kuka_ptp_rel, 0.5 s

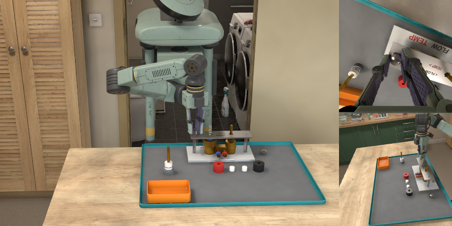R joints 55 108 -64 110 -62 106 -137, 624 35 119, 0 0 -100, -35 93 0, 23. Torso joints 580. Base. Camera 2307 -104 879, -92 2 -38, 3 100 0

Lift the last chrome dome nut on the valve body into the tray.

PTP_REL {A1 -0.32, A2 0.77, A3 1.05, A4 -1.41, A5 0.82, A6 1.15, A7 -0.85}
GRIP(0.0)
